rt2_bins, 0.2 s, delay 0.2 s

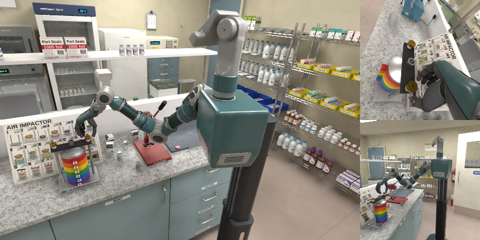R 578 -333 252, -1 1 -100, 99 -10 -1, 37, tips 15 21 124, 21 73 125, 4 72 125, -12 74 121, -27 76 110. Base. Camera 302 597 789, -16 -88 -45, -99 16 5

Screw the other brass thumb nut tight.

0 119 130 127 128 128 128 154 128 128 128 128 128 128 128 128 128 128 128 128 128 128 128 128 128 128
